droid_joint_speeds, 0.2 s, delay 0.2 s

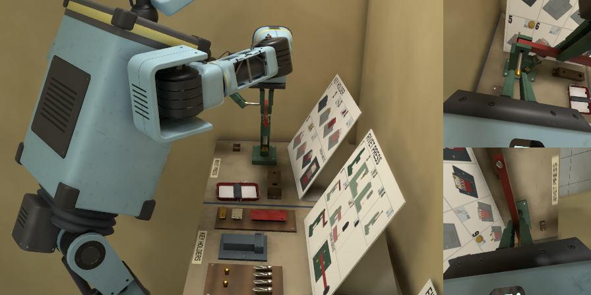R joints 117 -12 -101 49 -79 85 7, 550 94 186, 0 0 -100, -80 60 0, 12. L joints 82 61 -66 117 -119 52 -159, 544 213 177, 56 -42 -72, -60 -80 0, 12. Torso joints 442. Base. Camera -609 -1431 781, 51 78 -35, 84 -54 1

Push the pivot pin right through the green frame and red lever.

[0.00, 0.01, 0.00, 0.03, 0.00, -0.01, 0.01, 1.00, 0.01, -0.05, 0.00, -0.03, -0.02, 0.02, 0.02, 1.00, 0.000, 0.000, 0.000, 0.00]
